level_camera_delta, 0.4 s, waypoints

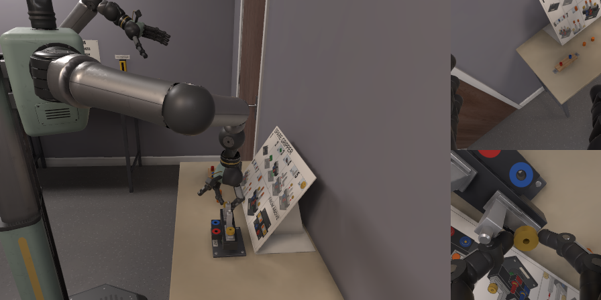R 24 549 806, -3 100 4, -79 -4 61, 23, tips 0 -21 144, 23 96 135, 0 19 146, -23 94 136. L -297 130 1352, 80 57 -20, -47 38 -80, 126, tips 0 76 145, 23 -74 147, 0 -74 147, -23 -74 147. Camera 657, 1 41 91, 100 -3 0

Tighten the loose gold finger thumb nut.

R500501499500425500503t500498500i500501500m500500500r500501499 L500500500
